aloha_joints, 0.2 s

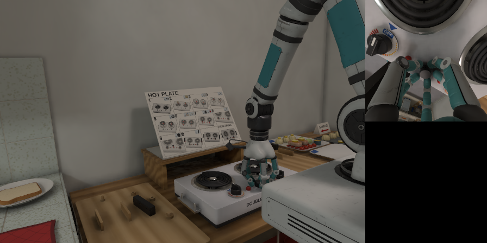R joints 6 14 138 0 29 98, 407 -34 86, 0 0 -100, -24 -97 0, 32, tips 0 -25 147, 21 -10 146, 16 17 145, -12 21 146, -24 -4 146. Torso joints 694. Base. Camera -159 554 446, 87 -47 -18, -48 -87 -5
[0.101, 0.237, 2.407, 0.006, 0.498, 1.709, 0.20, 0.000, -0.025, 0.147, 0.021, -0.010, 0.146, 0.016, 0.017, 0.145, -0.012, 0.021, 0.146, -0.024, -0.004, 0.146, 0.694, 0.000, 0.000, 0.000]

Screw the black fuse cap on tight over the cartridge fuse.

[0.101, 0.237, 2.407, 0.006, 0.498, 1.709, 0.22, 0.000, -0.026, 0.147, 0.023, -0.009, 0.146, 0.015, 0.020, 0.146, -0.015, 0.021, 0.146, -0.024, -0.007, 0.146, 0.694, 0.000, 0.000, 0.000]
